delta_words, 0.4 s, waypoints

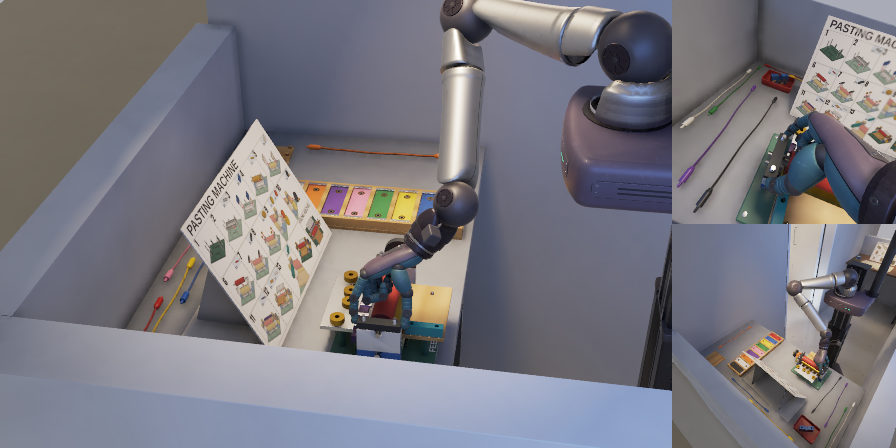R 46 1043 1310, -8 92 -39, -98 0 20, 47, tips 15 4 125, 15 89 125, 7 45 63, -10 42 57, -22 41 51. Base. Camera 1156, -1 54 84, 100 3 0

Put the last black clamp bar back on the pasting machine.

R up 4 tipnear 1 open 4t501496500i500504500m500500500r500500500l501499501 B501500500
